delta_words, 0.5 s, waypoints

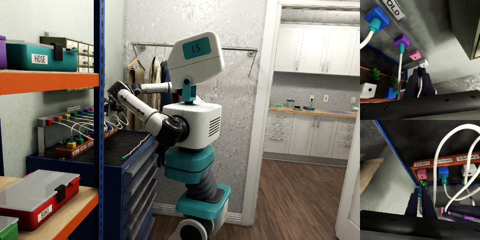R -425 291 1645, -61 71 35, -49 1 -87, 11. L -477 253 1575, -62 26 74, 5 -93 37, 12. Base. Camera 427, 1 18 98, 100 -6 0

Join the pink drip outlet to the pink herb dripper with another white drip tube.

R left 2 down 21 tipaway 0 close 10 L left 21 down 10 away 1 tipaway 0 close 12 B500500500
